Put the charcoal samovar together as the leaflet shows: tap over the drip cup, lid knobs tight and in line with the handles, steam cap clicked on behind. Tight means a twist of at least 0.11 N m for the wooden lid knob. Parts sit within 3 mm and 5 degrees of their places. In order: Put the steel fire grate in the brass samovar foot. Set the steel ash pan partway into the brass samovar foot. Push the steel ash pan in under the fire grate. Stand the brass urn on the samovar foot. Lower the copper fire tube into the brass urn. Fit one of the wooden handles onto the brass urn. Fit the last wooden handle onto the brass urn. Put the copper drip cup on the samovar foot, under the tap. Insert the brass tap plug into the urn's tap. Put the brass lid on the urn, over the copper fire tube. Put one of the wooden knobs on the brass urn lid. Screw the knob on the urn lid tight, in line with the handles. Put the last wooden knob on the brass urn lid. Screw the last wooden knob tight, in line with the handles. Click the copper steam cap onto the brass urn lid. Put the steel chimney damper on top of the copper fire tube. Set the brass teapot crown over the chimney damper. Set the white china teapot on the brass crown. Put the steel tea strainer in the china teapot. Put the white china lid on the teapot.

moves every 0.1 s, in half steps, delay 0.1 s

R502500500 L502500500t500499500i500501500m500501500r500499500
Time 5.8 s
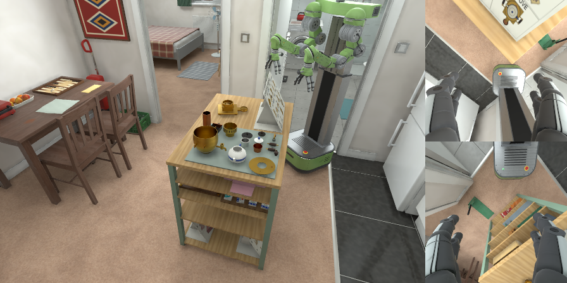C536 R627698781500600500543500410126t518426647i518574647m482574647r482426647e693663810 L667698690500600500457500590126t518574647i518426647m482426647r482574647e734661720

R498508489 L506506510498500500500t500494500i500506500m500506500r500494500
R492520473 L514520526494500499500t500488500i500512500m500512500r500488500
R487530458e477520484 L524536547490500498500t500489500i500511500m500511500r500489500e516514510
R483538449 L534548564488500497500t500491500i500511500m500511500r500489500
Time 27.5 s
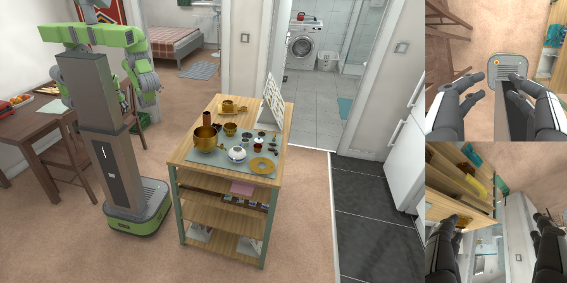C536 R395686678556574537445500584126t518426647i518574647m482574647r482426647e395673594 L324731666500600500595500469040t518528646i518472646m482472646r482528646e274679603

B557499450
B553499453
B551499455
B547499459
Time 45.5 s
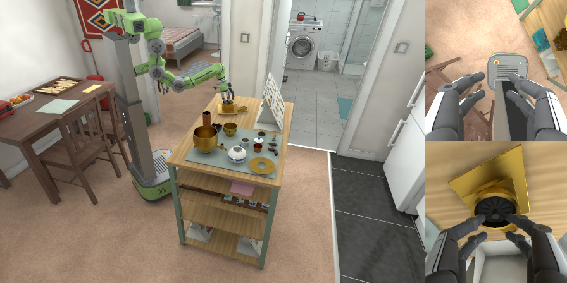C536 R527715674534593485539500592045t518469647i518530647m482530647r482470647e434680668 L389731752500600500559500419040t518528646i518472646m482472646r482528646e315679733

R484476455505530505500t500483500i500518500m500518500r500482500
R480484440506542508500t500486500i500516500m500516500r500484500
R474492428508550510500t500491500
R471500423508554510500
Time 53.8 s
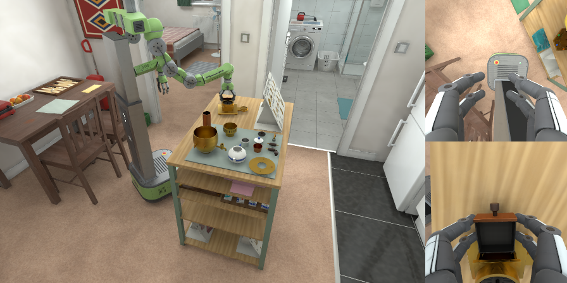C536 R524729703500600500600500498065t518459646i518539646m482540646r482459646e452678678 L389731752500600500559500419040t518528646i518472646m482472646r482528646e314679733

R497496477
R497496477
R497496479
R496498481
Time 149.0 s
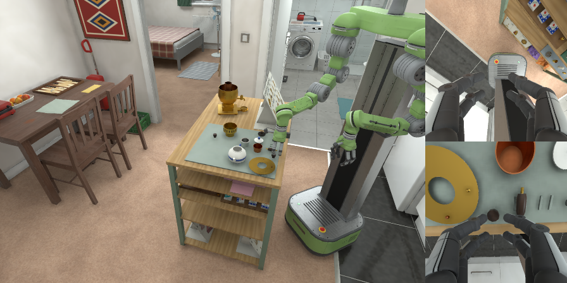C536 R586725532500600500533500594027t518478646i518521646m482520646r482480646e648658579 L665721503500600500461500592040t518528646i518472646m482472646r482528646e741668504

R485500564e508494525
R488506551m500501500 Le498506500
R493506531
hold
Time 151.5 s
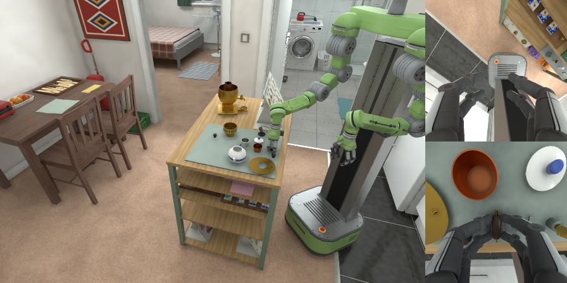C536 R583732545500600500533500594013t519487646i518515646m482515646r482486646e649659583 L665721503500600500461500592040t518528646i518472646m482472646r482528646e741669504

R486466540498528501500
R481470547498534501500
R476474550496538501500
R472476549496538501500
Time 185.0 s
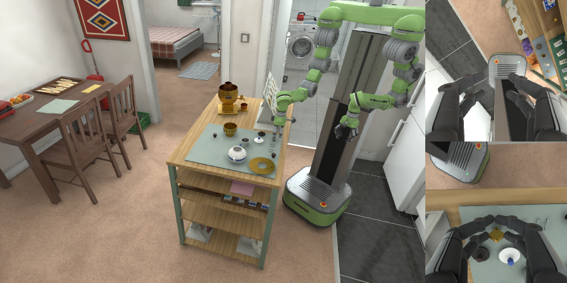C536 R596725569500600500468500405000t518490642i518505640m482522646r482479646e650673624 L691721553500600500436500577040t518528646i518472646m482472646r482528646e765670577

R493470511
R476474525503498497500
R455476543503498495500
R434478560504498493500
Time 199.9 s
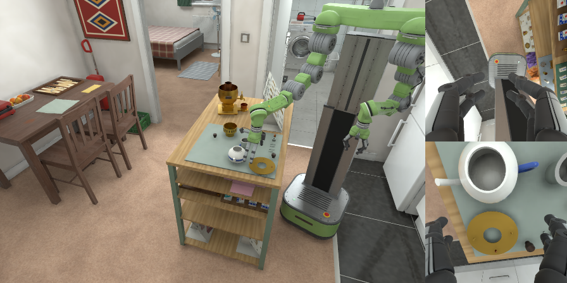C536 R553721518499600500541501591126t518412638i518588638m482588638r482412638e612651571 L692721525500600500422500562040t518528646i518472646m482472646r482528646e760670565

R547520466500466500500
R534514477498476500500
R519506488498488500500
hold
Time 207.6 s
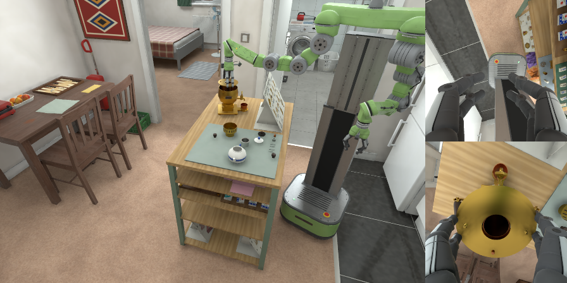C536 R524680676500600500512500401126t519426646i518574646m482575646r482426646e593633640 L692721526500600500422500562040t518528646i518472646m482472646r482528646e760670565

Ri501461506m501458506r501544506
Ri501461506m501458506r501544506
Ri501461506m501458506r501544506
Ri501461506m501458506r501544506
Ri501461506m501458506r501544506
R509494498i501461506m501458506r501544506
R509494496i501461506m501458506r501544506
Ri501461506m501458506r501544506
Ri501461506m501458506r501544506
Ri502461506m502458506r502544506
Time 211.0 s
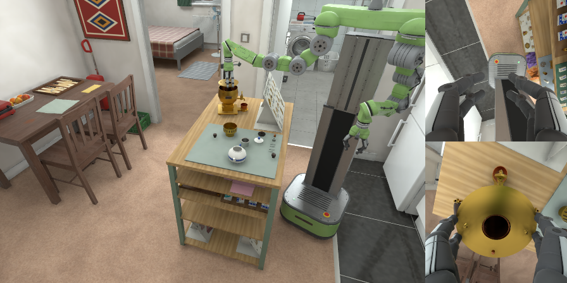C536 R524680676504600501512501401126t519426646i518574646m482575646r482427646e591632640 L692721526500600500422500562040t518528646i518472646m482472646r482528646e759672565

R507508498i502461506m502458506r502544506
Ri502461506m502458506r502544506
Ri502461506m502458506r502544506
Ri502461506m502458506r502544505
Ri502461506m502458506r502544505
Ri502461506m502458506r502544506
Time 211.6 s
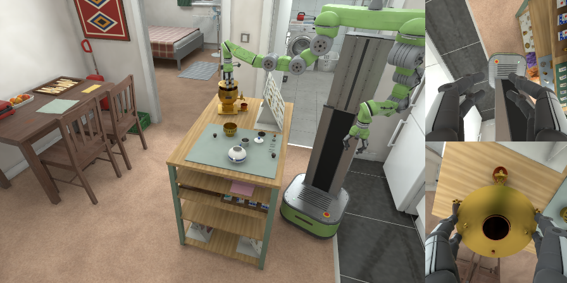C536 R524682675504600501512501401126t519426646i518574646m482575646r482427646e591633640 L692721526500600500422500562040t518528646i518472646m482472646r482528646e759672565

Ri502461506m502458506r502544506
Ri502461506m502458506r502544506
Ri502461506m502458506r502544505
R508502500i502461506m502458506r502544505
R508512500i502461506m502458506r502544506
R506522499i502461506m502458506r502544506
R506526499i502461506m502458506r502544506
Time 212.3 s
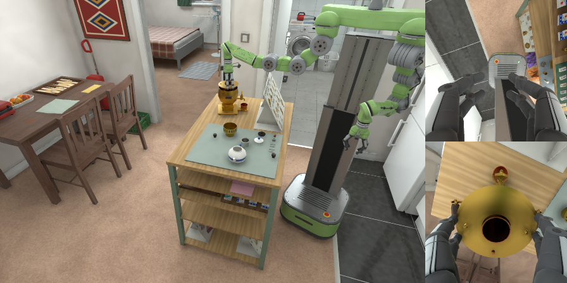C536 R524685676505600501512501401126t519426646i518574646m482575646r482427646e591635640 L692721526500600500422500562040t518528646i518472646m482472646r482528646e759672565

R507524498i502461506m502458506r502544505
R509520498i502461506m502458506r502544505
R507512498i502461506m502458506r502544506
Ri502461506m502458506r502544506
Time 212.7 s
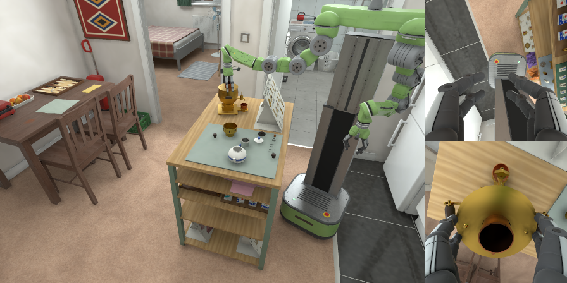C536 R524689676504600501512501401126t519426646i518574646m482575646r482427646e591637639 L692721526500600500422500562040t518528646i518472646m482472646r482528646e759672565

R507500498i502461506m502458506r502544506
Ri502462506m502458506r502544506
Ri502462506m502458506r502544506
Ri502462506m502458506r502544506
Ri502462506m502458506r502544506
Ri502462506m502458506r502544506
Ri502462506m502458506r502544506
R507496498i502462506m502458506r502544506
Ri502462506m502458506r502544506
Ri502462506m502458506r502544506
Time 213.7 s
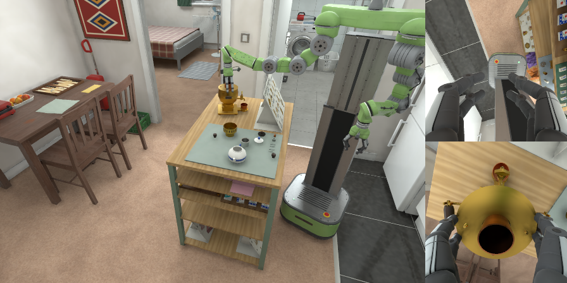C536 R524690676504600501512501401126t519426646i518574646m482575646r482426646e591637639 L692721526500600500422500562040t518528646i518472646m482472646r482528646e759672565

Ri502462506m502458506r502544506
Ri502462506m502458506r502544506
Ri502462506m502458506r502544506
Ri502462506m502458506r502544506
Ri502462506m502458506r502544506
Rt499518505i501472506m501469507r501533506
Rt499506502i500491503m500490503r500511503
Rt500499500i500501500m500501500r500499500
Rt500499500m500501500
Rt500499500i500502500m500502500r500499500
Rt500499499i500502499m500502499r500499499
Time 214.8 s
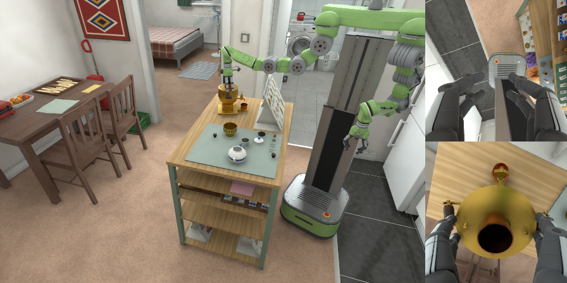C536 R524689675504600501512501401126t519423645i518577645m482578645r482423645e591637639 L692721526500600500422500562040t518528646i518472646m482472646r482528646e759672565

Rt500495497i500504497m500504497r500496497
Rt500491494i500509494m500509494r500491494
Ri500508495m500507495r500492495
Ri500505497m500504497r500495497
hold
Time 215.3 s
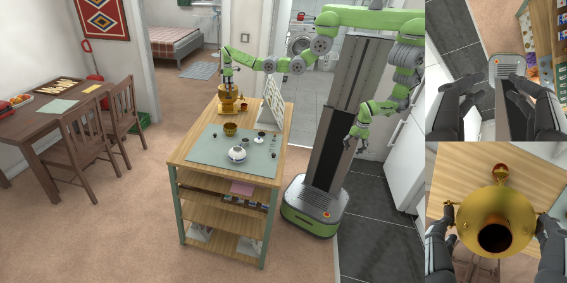C536 R524689675504600501512501401126t519415640i518584640m482585640r482416640e591637639 L692721526500600500422500562040t518528646i518472646m482472646r482528646e759672565

hold
R506496499t500501501
R506480499
R509460496t500503502i500498501m500498501r500501501
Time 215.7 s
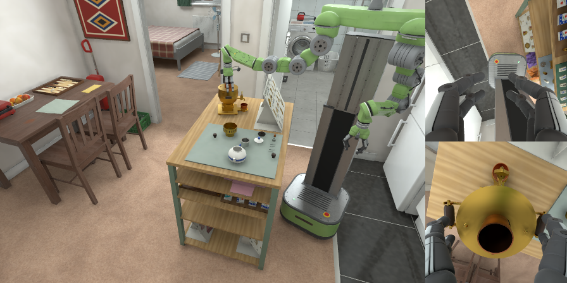C536 R524689675504600501512501401126t519415640i518585640m482585640r482415640e591637639 L692721526500600500422500562040t518528646i518472646m482472646r482528646e759672565

R514452483t500508505i500492505m500493505r500507505
R522454466502498500500t500512506i500489507m500490507r500511507
R533462440504494501500t500511505i500489506m500489506r500512506
R540470417506490501500t500508502i500488503m500487503r500513503
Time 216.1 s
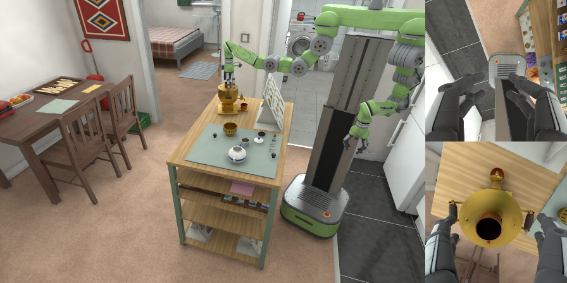C536 R526680671503600502513502401126t519425645i518577645m482578645r482422645e593635637 L692721526500600500422500562040t518528646i518472646m482472646r482528646e759672565

R544484404504490501500i500488501m500487501r500511501e537508441 Le491508486
R544496402502490499500t500503500i500489500m500488500r500512500e540498444 Le491510486
R545512400500488498500t500503500i500489500m500489500r500511500e540508446
R543522397500488498500t500506500i500489500m500489500r500511500e539516448 Le489508487
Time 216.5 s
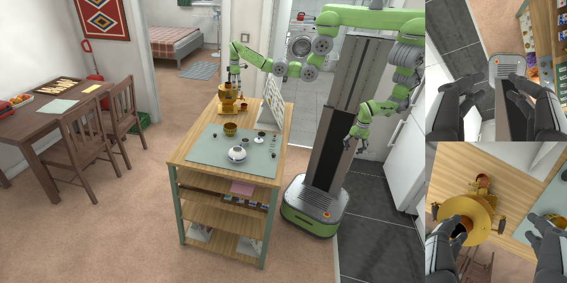C536 R534677652501600506520506402115t519432647i518562647m482562647r482438647e603637626 L692721525500600500422500562040t518528646i518472646m482472646r482528646e759672565

R544530395499488498500t500510500i500489500m500489500r500511500e538520452
R542534395499488498500t500511500i500489500m500489500r500511500e537524455
R542538395496488499500t500510500i500489500m500489500r500511500e534530461
R542540395496488499500t500509500i500489500m500488500r500512500
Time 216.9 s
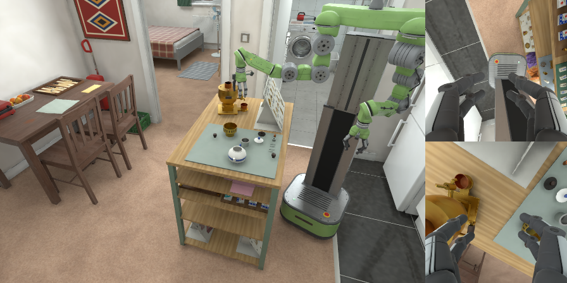C536 R541683631501600507528506404089t519443647i518548647m482548647r482452647e615641615 L692721526500600500422500562040t518528646i518472646m482472646r482528646e759672565

R541540397497488497500t500509500i500489500m500488500r500512500
R541540397499486498500t500509500i500488500m500488500r500512500
R541542397497486497500t500510500i500488500m500488500r500512500
R541540397496488499500t500509500i500494500m500495500r500505500
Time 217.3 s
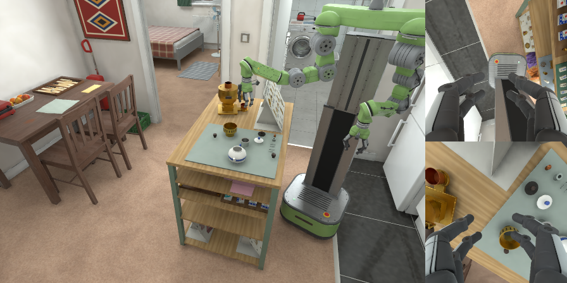C536 R550692606501600506538505408060t519457647i518533647m482532647r482468647e625649607 L692721526500600500422500562040t518528646i518472646m482472646r482528646e759672564

R539538398496488499500t500511500i500494500m500494500r500506500
R539540398499488498500t500512500
R539538398499488498500t500505500m500498500r500502500
R539538398497488497500t500506498i500488497m500488497r500512497
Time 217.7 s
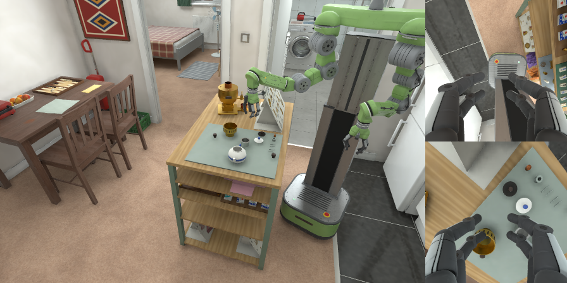C536 R557700585502600505546504411042t519470647i518527647m482527647r482473647e630655602 L692721526500600500422500562040t518528646i518472646m482472646r482528646e759672564

R539538398496488499500t500503500i500499500m500499500r500501500
R539538398496488499500t500505499i500494498m500495498r500506498
R541536399496488499500t500502501i500505501m500505501r500495501
R542538401496486501500
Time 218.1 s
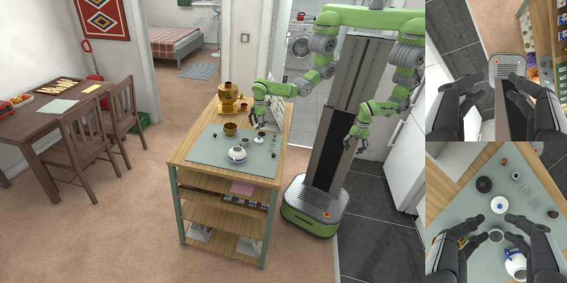C536 R564708564503600504553502415032t519474646i518522646m482522645r482478645e631660597 L692721526500600500422500562040t518528646i518472646m482472646r482528646e759672564

R544538402495486503500i500504501
R546538402495488503500e497516470
R546538402495488503500
R544536404495488503500
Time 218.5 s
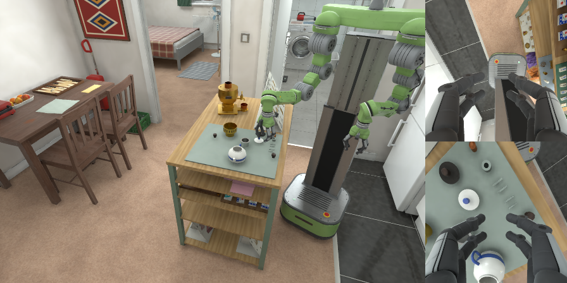C536 R572715546501600503560502420036t519474647i518526647m482526646r482474646e632663593 L692721526500600500422500562040t518528646i518472646m482472646r482528646e759672564

R539532413493490502500
R534528426494490501500
R525522446496492501500
R517512463
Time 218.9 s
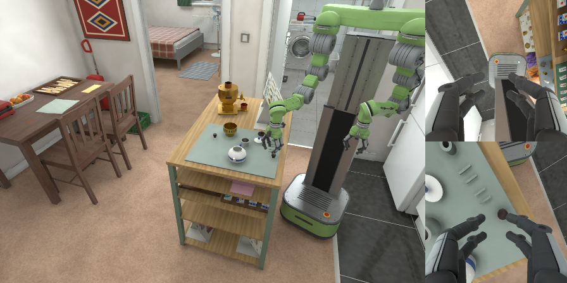C536 R579722529500600501566501425036t519474647i518526647m482526647r482474647e632665587 L692721525500600500422500562040t518528646i518472646m482472646r482528646e759672564

R510506482
hold
hold
hold
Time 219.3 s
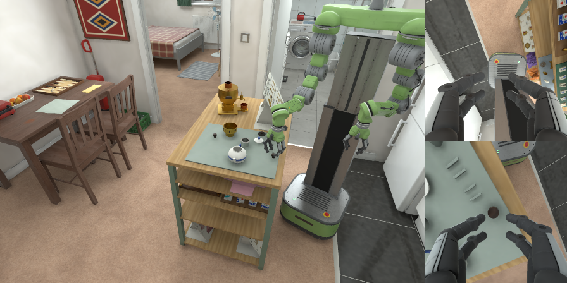C536 R581724525500600500567500425036t519474647i518526647m482526647r482474647e632666584 L692721526500600500422500562040t518528646i518472646m482472646r482528646e760672564

hold
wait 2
R501500502
R501500504
hold
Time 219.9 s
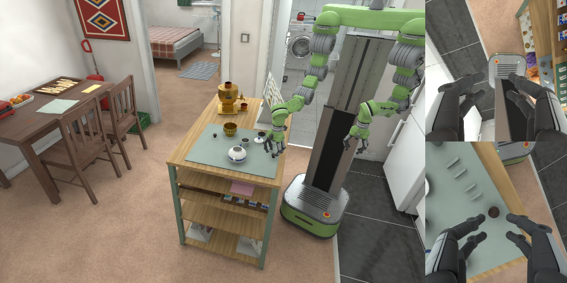C536 R580724525500600500567500425036t519474647i518526647m482526647r482474647e632666585 L692721525500600500422500562040t518528646i518472646m482472646r482528646e759672564

hold
hold
R499516504
R497534505t500503500i500497500m500497500r500503500
R499540506t500506500i500495500m500492500r500508500
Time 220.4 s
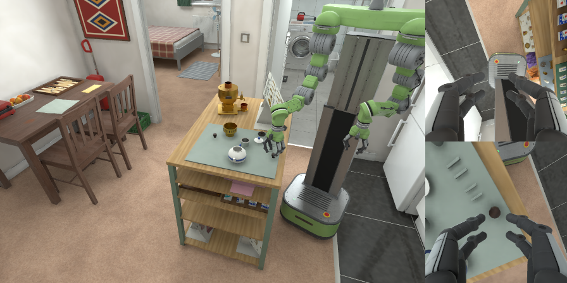C536 R580725526500600500567500425036t519474647i518526647m482526647r482474647e632666585 L692721526500600500422500562040t518528646i518472646m482472646r482528646e759672564

R501532502i500495500m500490500r500510500
R502518500t500506500i500495500m500495500r500505500
R504508501t500505500i500495500m500496500r500504500
Rt500501500i500499500m500499500r500501500
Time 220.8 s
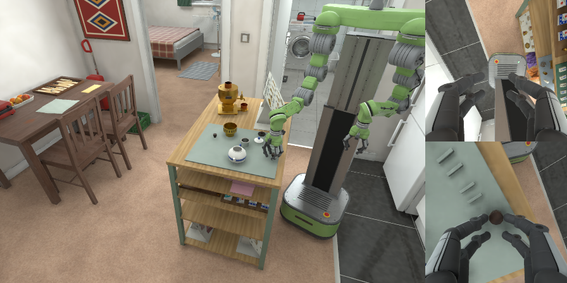C536 R579732526500600500567500425024t519480647i518521647m482518647r482482647e632668585 L692721526500600500422500562040t518528646i518472646m482472646r482528646e759672564

Rt500504498i500492497m500493498r500507498
Rt500509496i500486494m500487495r500513495
Rt500512495i500483493m500485493r500515493
Ri500484494m500490495r500510495
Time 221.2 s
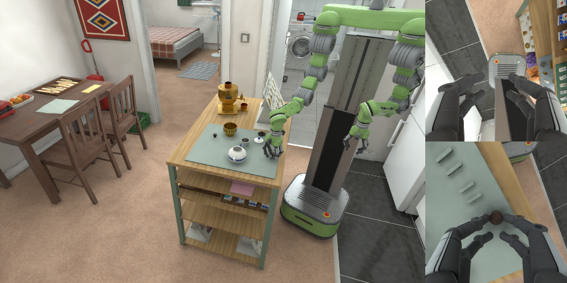C536 R579732526500600500567500425021t519482646i518519646m482508643r482492643e632668585 L692721526500600500422500562040t518528646i518472646m482472646r482528646e760672564

Rt500512496i500483495m500493498r500507498
Ri500483494
hold
hold
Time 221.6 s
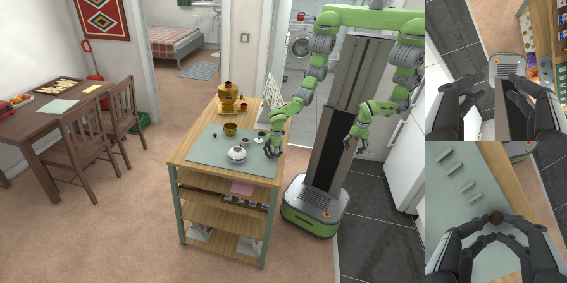C536 R579732526500600500567500425020t519483646i518519646m482506643r482494643e632668585 L692721526500600500422500562040t518528646i518472646m482472646r482528646e759672564

R500482510t500509496i500486495m500496498r500504498
R495466521500504500500t500508497i500488496m500498499r500502499
R485454546500512500500i500489496m500499499r500501499
R475454570502518499500
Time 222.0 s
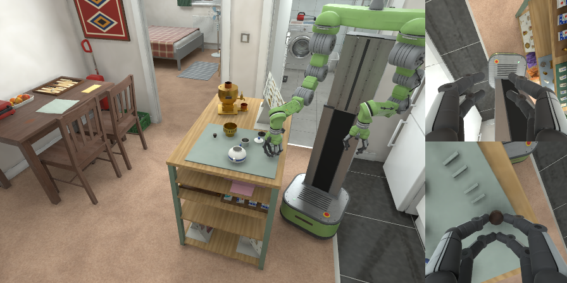C536 R578727529500600500565500424020t519483646i518519646m482506643r482493643e633667587 L692721525500600500422500562040t518528646i518472646m482472646r482528646e759672564

R466454589503522497500i500488496m500498499r500502499
R463456596503524497500t500509496i500486495m500496498r500504498
R462458598503526497500t500510497i500485495m500495498r500505498
R462460600505526495500
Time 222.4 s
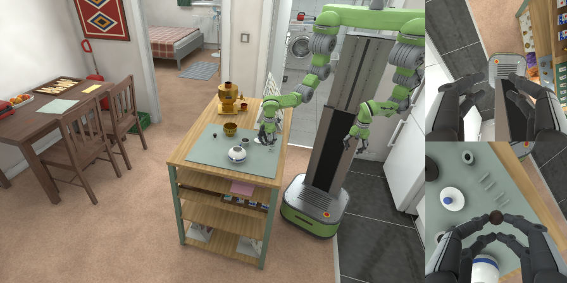C536 R572719545501600500554499416020t519483646i518519646m482507643r482493643e633666593 L692721526500600500422500562040t518528646i518472646m482472646r482528646e759672564

R461460602505528495500t500511496i500483494m500494497r500506497
R461460602503528497500i500484494m500495498r500505498
R465460603502526499500t500510496i500486495m500496498r500504498
R469460606502526500500t500509497i500487496m500497499r500503499
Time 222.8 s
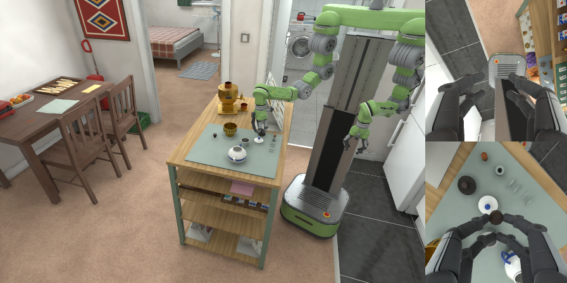C536 R563711565504600501537499407020t519483647i518519646m482506643r482494643e631662598 L692721526500600500422500562040t518528646i518472646m482472646r482528646e759672564

R470462606502526500500m500498499r500502499
R470462606502526500500t500508497i500488496
R470462606502526500500r500502500
R470462606502526500500i500489496m500499500r500501500
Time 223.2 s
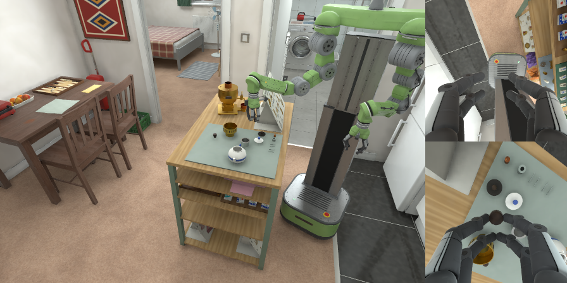C536 R556702589504600500517499401021t519483647i518519647m482507643r482493643e628657604 L692721526500600500422500562040t518528646i518472646m482472646r482528646e759672564

R471460604502526500500
R471460604502526500500t500507497e459460527 Le489508487
R471460604501526502500e456458529
R473460605501526502500t500507498i500490497m500499500r500501500
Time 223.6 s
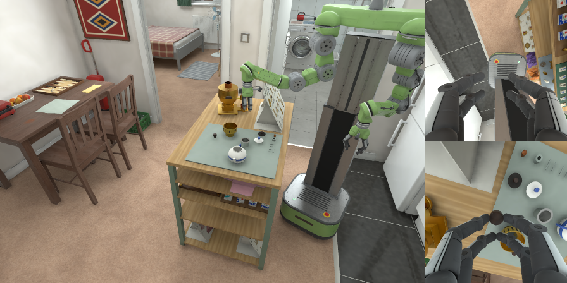C536 R549694610504600499499499400021t519482647i518519646m482507644r482493644e622650610 L692721526500600500422500562040t518528646i518472646m482472646r482528646e759672564

R473460605501528502500t500508497i500488496m500498499r500502499
R473462605502526500500t500509497i500487496m500497499r500503499e446460538 Le491508487
R471460602502526500500i500488496e443458542
R471460602501526502500t500508497r500502499e442462546 Le489508487
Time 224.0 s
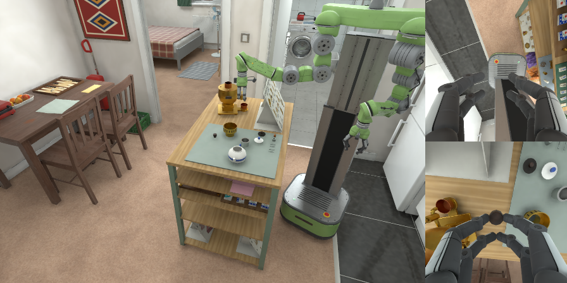C536 R542686632504600498480499402021t519482647i518519646m482507644r482493644e614642618 L692721526500600500422500562040t518528646i518472646m482472646r482528646e759672565

R471460602501526502500m500498499
R473462605501526502500i500489496m500499499r500501499
R471462604503526503500
R471464604503526503500
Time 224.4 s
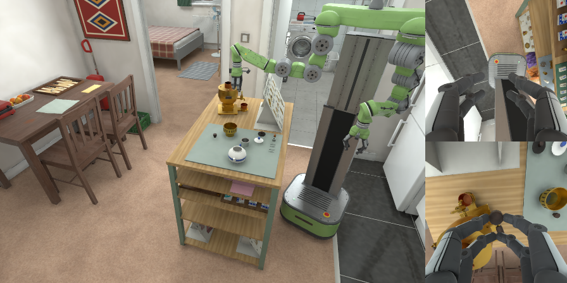C536 R535679653503600498462499408021t519482647i518519646m482507643r482493643e604634628 L692721526500600500422500562040t518528646i518472646m482472646r482528646e759673565

R469466604501526502500i500488496m500497499r500503499
R469472604501528502500t500509496i500486495m500496498r500504498
R469486604503528503500t500510496
R468498601503526505500
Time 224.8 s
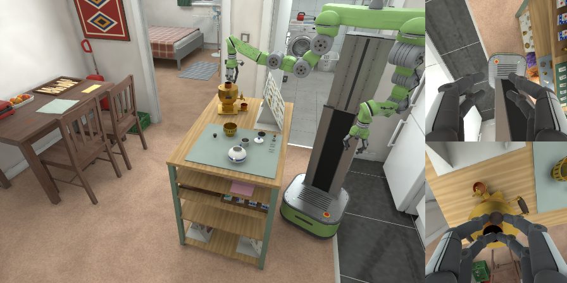C536 R529673672503600498447500415020t519482646i518519646m482507643r482493643e596628638 L692721526500600500422500562040t518528646i518472646m482472646r482528646e759673565

R470516583503522505500t500511496i500484494m500494498r500506498
R476530564503518505500i500483493m500494497r500506497
R489538536503512505500
R499532514503506505500i500483494
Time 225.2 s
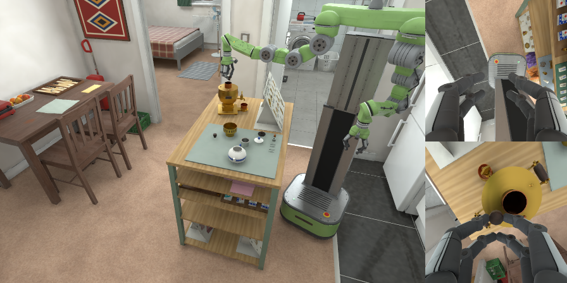C536 R522676691502600498434500425020t519483646i518518646m482506643r482494643e588622650 L692721526500600500422500562040t518528646i518472646m482472646r482528646e759673565

R504520499
hold
hold
hold
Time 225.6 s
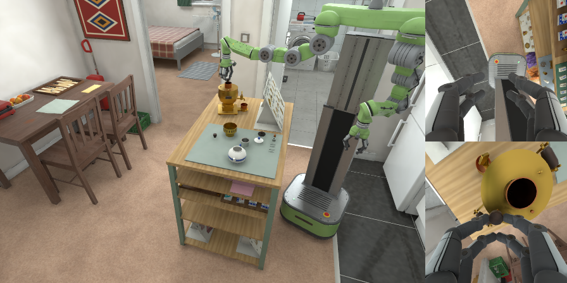C536 R520680693500600499432500427020t519483646i518518646m482506643r482494643e587623651 L692721526500600500422500562040t518528646i518472646m482472646r482528646e759673565

hold
R508502492502500500500
R509504488504500501500
R509504490
